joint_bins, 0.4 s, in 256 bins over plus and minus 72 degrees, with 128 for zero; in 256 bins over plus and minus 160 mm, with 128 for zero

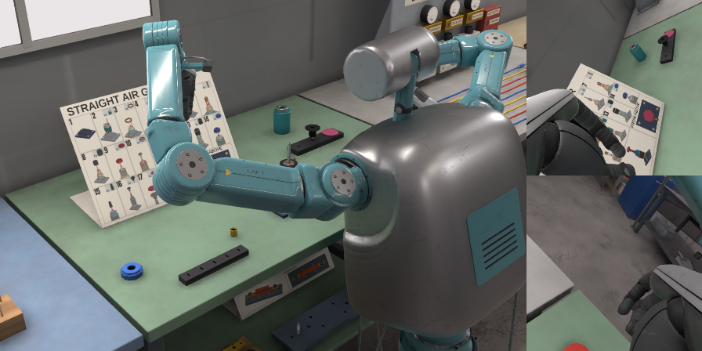R joints 149 64 -120 130 130 -115 -125, 333 -339 92, 4 -16 -99, -97 -23 0, 30, tips 16 16 107, 16 78 107, 6 44 74. L joints 152 68 -89 94 119 -92 -8, 490 329 293, 0 0 -100, -71 71 0, 3, tips 15 -34 124, 16 -60 126, 6 -44 74. Torso joints 116. Base. Camera -641 1066 861, 67 -57 -48, -65 -76 -1

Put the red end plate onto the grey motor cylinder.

125 128 127 130 123 130 127 80 128 128 128 128 128 128 128 128 128 128 128 128 128 128 128 128 9 128 128 128 128 128 128 128 128 128 128 128 128 128
